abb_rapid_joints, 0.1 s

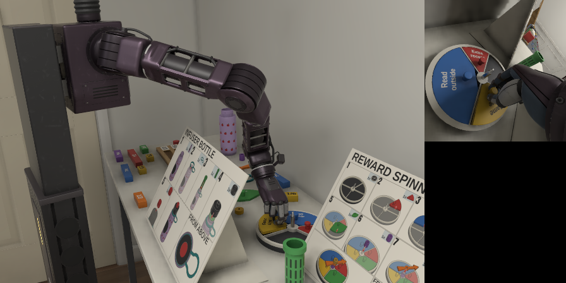R joints 72 53 -125 95 53 -76 160, 381 -362 42, -1 4 -100, -13 -99 -4, 5, tips 13 31 104, 20 49 105, 5 46 103, -9 36 47, -18 35 43. Torso joints 748. Base. Camera -253 -1155 596, 47 83 -31, 86 -51 -5
MoveAbsJ [72.1,53.0,-124.7,94.9,53.4,-75.8,159.8], vmax, fine, tool0;
g_MoveTo 4.6;
Set_thumb [13.1,30.7,103.8];
Set_index [20.1,49.4,105.3];
Set_middle [4.7,46.3,103.4];
Set_ring [-8.9,35.7,46.8];
Set_little [-18.4,34.8,42.9];
Set_torso [748.4];
Set_base [0.0,0.0,0.0];

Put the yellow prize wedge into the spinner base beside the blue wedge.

MoveAbsJ [71.6,52.6,-124.7,94.3,52.8,-75.6,160.4], vmax, fine, tool0;
g_MoveTo 0.0;
Set_thumb [14.7,36.9,101.9];
Set_index [18.7,42.8,103.1];
Set_middle [4.7,45.0,103.0];
Set_ring [-9.1,35.8,46.7];
Set_little [-18.0,34.8,42.9];
Set_base [-0.1,0.1,0.0];
